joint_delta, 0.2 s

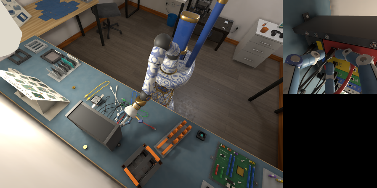R joints 12 41 11 108 32 -36 4, 711 -106 127, 82 -31 -48, 22 -61 77, 23, tips 0 -19 147, 17 10 146, -16 9 147. Torso joints 515. Base. Camera 915 93 953, -49 -18 -85, -45 89 7

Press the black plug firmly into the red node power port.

R500500500500500500500501t500500500i500500500m499501500 B500500500
